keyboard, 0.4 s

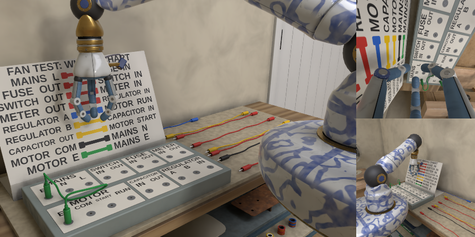R -200 273 793, 1 100 -10, 32 -9 -94, 27, tips 0 -21 147, 19 11 147, -19 11 147. Base. Camera 461, 0 34 94, 100 0 0

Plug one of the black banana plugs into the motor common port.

> d73 r4 w26 k6 e23 j3
